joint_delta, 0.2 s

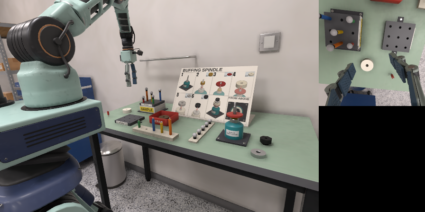R joints -12 50 35 71 -28 67 -70, 551 319 206, 0 0 -100, -89 -46 0, 82. Torso joints 379. Base. Camera -117 -495 328, 72 65 -26, 65 -75 -7

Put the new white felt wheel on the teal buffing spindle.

R439555500415483524543500 B500500500
